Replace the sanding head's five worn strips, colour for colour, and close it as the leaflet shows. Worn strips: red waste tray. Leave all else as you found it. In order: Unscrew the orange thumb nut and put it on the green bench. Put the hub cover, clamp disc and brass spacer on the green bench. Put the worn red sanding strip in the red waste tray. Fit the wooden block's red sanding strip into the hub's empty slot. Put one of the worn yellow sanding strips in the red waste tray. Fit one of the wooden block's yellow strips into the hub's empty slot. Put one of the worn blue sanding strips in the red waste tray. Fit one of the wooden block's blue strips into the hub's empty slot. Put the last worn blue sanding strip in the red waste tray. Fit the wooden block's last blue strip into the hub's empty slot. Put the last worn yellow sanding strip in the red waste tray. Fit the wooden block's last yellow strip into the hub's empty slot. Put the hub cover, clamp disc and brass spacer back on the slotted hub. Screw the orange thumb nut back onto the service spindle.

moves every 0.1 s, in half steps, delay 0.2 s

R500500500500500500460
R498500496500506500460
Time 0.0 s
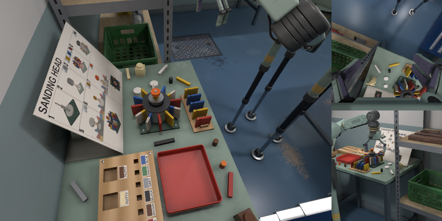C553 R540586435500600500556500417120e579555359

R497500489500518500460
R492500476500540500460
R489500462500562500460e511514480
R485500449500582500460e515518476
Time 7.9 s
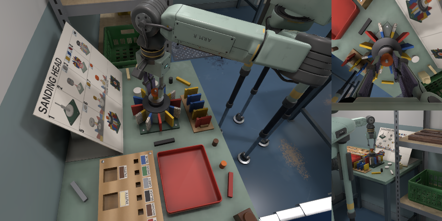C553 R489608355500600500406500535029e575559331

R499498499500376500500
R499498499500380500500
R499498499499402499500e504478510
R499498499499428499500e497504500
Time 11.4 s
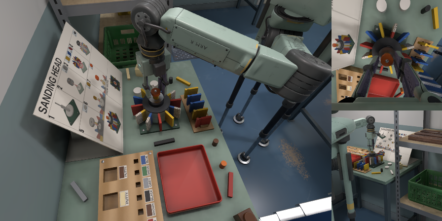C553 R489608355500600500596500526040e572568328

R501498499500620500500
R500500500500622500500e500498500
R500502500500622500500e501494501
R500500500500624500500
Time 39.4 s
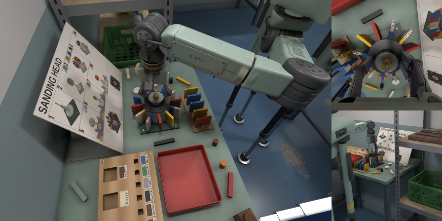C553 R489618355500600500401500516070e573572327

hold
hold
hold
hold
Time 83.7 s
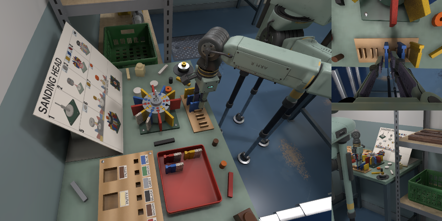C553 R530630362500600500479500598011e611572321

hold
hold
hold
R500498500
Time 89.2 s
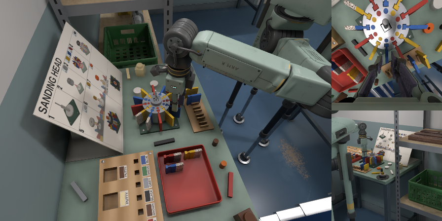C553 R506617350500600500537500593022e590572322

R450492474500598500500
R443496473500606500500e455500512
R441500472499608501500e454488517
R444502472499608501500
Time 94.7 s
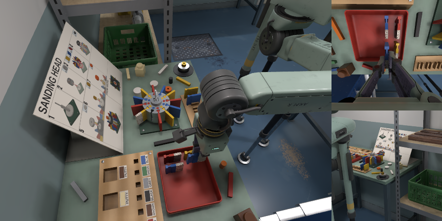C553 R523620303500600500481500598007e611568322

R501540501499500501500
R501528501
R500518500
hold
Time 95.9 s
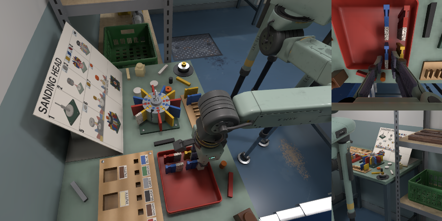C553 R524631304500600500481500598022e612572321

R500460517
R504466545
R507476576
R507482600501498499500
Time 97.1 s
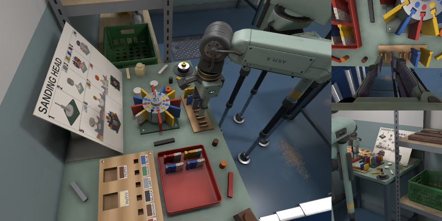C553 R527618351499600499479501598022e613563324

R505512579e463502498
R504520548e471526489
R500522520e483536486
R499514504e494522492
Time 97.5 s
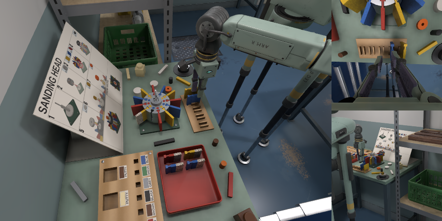C553 R528620370500600499478501598022e606563323

Re500510497
hold
R500500500
R500502500
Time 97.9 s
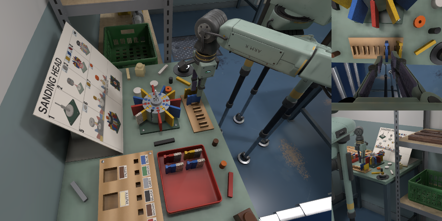C553 R528622371500600500478500598022e605566322

R500508500
R500516500500498500500
R500526500
R500532500
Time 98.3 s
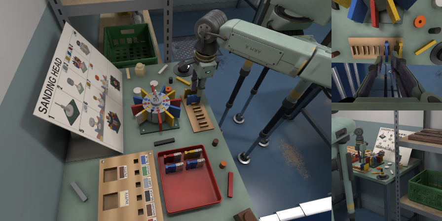C553 R528623371500600500478500598022e605567322

R500528500
R500522500500500500478
hold
R500504500
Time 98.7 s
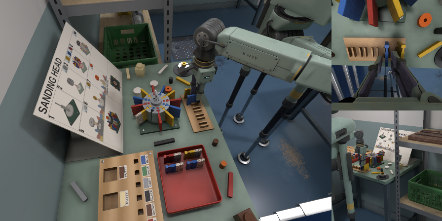C553 R528629371500600500477500597022e604569322

hold
hold
hold
hold
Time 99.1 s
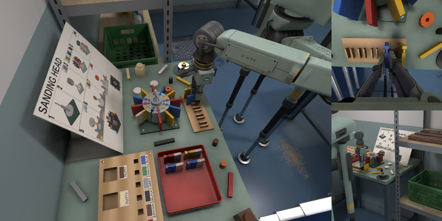C553 R528630371500600500477500597008e604569322

hold
R500498500
R500488500
R500472500
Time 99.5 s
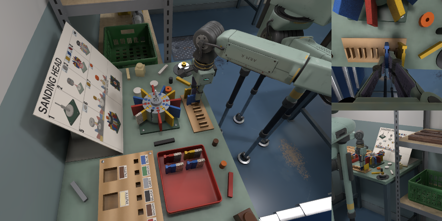C553 R528630371500600500477500597007e604569322

R497446497500504500500
R491426495500510500500
R478412485500526500500
R465410475500546500500
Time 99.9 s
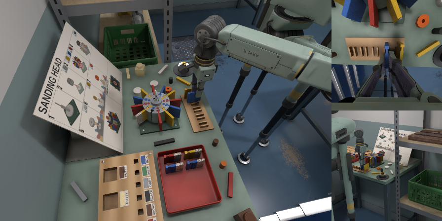C553 R528622370500600500479500598007e605565323

R451416464500566500500
R440428456500580500500
R429440449499592499500e441490510
R424448447499602499500e438488513
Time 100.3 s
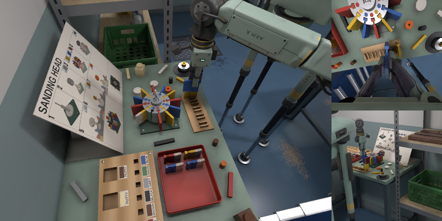C553 R520604365500600501515500599007e597564324

R422454445499604501500e432500513
R419460442499606501500e437496517
R419468442499606501500e440488523
R422478445499604501500e441490524
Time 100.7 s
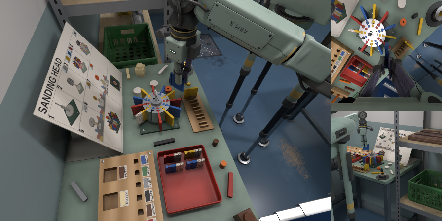C553 R505593353500600501577499564007e583563327

R427502447497600503500e447496521
R435526452497586503500e458506515
R451548464499566501500
R465564475499544501500
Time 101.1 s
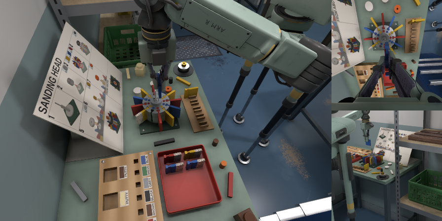C553 R489591342501600501600499498007e572562331

R481566488499524501500
R491560495499512501500e505516491
R497548497e511504494
R499532499e511496497
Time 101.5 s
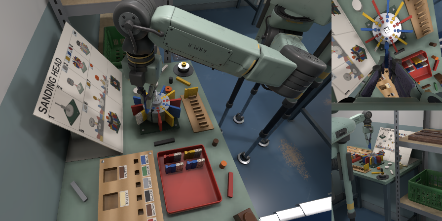C553 R483603338500600500595500470007e570568330

R500518500
hold
hold
hold
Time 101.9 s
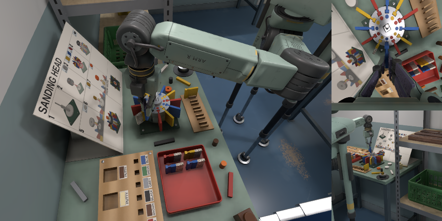C553 R483609338500600500595500469007e571567329

R501500499
R501504499
R501506499
R500508500
R500508500
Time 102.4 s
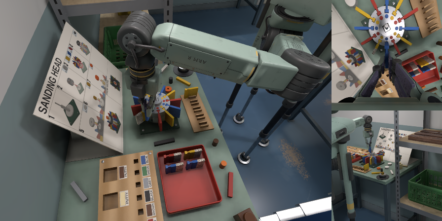C553 R483610337500600500595500469007e571568329

R500508500
R500508500
R500510500
hold
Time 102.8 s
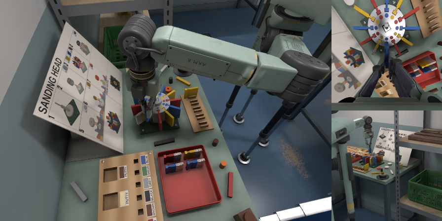C553 R483611337500600500595500469007e571569329

hold
R500500500
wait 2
R500514500
R500530500
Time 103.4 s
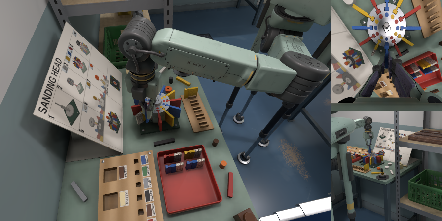C553 R483612337500600500595500469007e571569329

R500546500
R500552500
R500546500
R500530500
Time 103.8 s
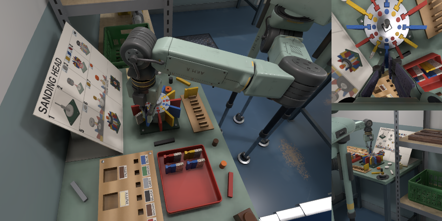C553 R483621337500600500595500469007e572573327

R500514500
R500504500500498500515
hold
R500500500500500500500
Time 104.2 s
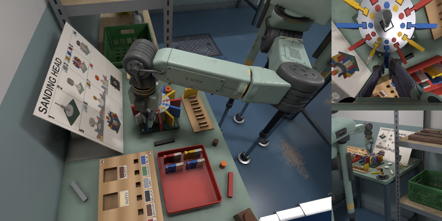C553 R483625337500600500595500470008e572575327

hold
hold
hold
R500498500
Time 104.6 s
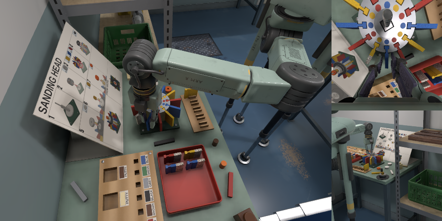C553 R483625337500600500595500470022e572575327

R500486500
R500472500
R499456501500506500500
R493452504500514500500
R479462513500538500500
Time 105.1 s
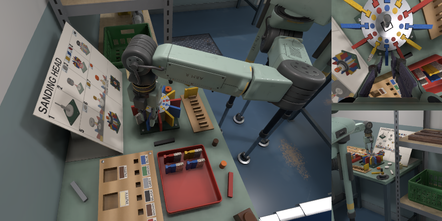C553 R483619338500600500595500468022e572573327

R467480523500562500500
R464502523500566500500
R471520519500556500500
R483536512500534500500
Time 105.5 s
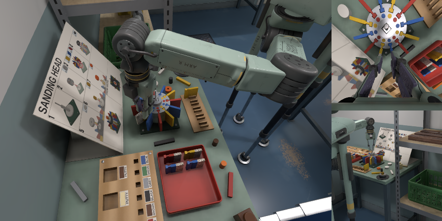C553 R477614341500600500577500437022e565571331

R493544504
R499540501
R500530500
R500518500
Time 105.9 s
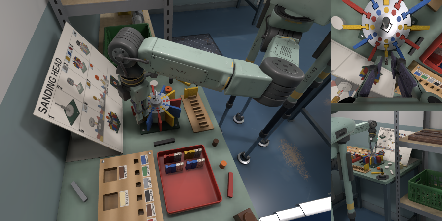C553 R475622343500600500567500426022e563576331

hold
hold
hold
R500500500500502500478
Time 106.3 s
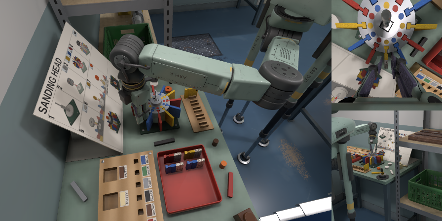C553 R475625343500600500567500426022e564577330

hold
R500500500500500500500
hold
hold
hold
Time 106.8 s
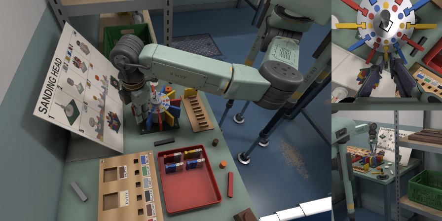C553 R475625343500600500567500425008e564577330

hold
hold
R500492500
R500480500
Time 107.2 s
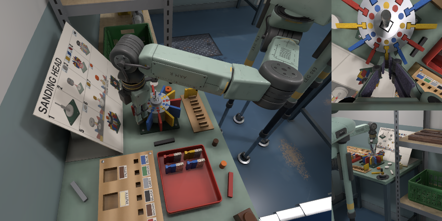C553 R475625343500600500567500425007e564577330

R500460500
R500442500
R500436500
R500440500
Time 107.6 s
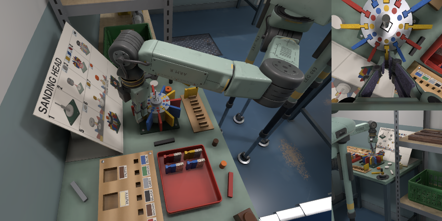C553 R475619343500600500567500425007e563573331

R507456496500492500500
R517472485500476500500
R532484470500454500500
R544492457500432500500
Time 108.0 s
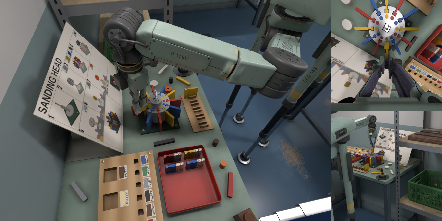C553 R476608342500600500570500428007e564568332

R557500443500414500500
R568504435501400499500
R573506432501394499500
R572506433501392499500
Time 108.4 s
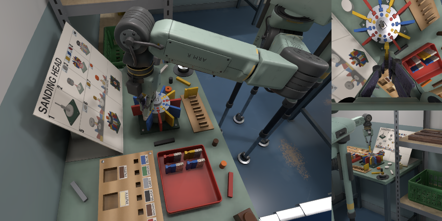C553 R486607332500600500596500473007e576566328

R572508430499390499500
R572510430500392500500
R572512430500390500500
R573512432501390499500
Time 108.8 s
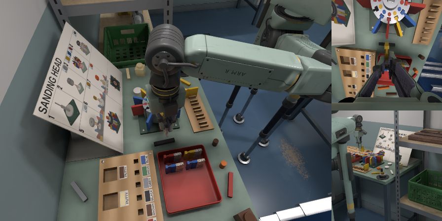C553 R501608318500600500588500548007e592564324

R572514433501392499500
R569516433499396499500
R559518443499412499500
R547518456500430500500
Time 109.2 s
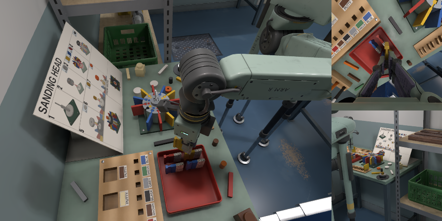C553 R516611304500600501527500596007e605562324

R530520471500454500500
R514520486500476500500
R504516496
R500508500499498499500
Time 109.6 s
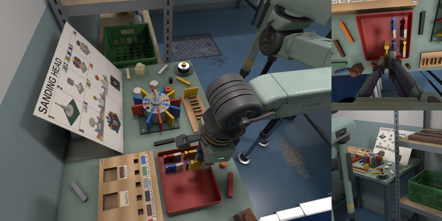C553 R525615296500600500483500598007e611562324

R500502500
hold
hold
R500508500
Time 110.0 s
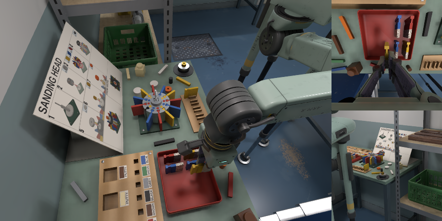C553 R525617295500600500481500598007e611563324

R500520500
R501540499
R501552499
R501552501501500501500
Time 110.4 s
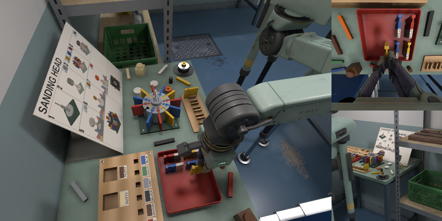C553 R525621295500600500481500598007e611564323

R501542501
R501528501
R500518500
R500508500
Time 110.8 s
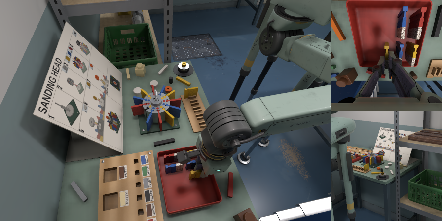C553 R526630295500600500481500598007e612569322

R500504500500500500515
hold
hold
hold
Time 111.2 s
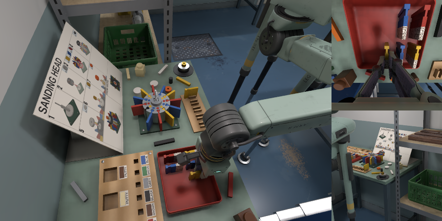C553 R526631295500600500481500598015e612569322

R500498500
R500486500
R500474500
R500464503
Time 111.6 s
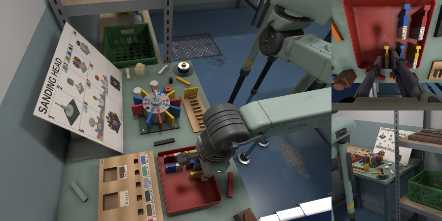C553 R526630295500600500481500598022e612569322

R500462511
R501468537
R502478565500498500500
R501484589e517490505
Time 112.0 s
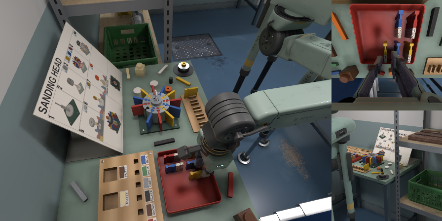C553 R526623299500600500481500598022e613565323

R500486605e514504500
R501490612e510500501
R501492609501498499500e504488504
R501492612e496488504
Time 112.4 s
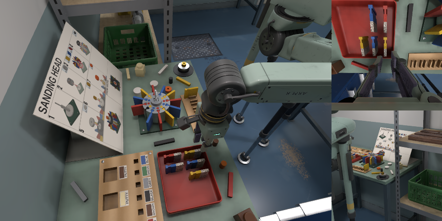C553 R526620319500600500480500598022e616564324

R501494612e489512495
R501494612e481514493
R500496608e474498498
R500496608501498499500e469482504
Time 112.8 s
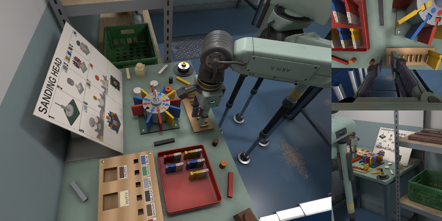C553 R526619342500600500479500598022e614563324

R501498609e460498498
R500500608e453516491
R500502602e448508497
R499508588501498501500e452494504
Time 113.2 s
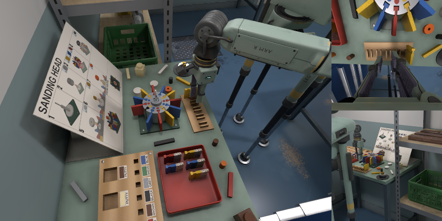C553 R526618365500600499478501598022e606563324

R500512569
R501518540
R500520514
R500514503
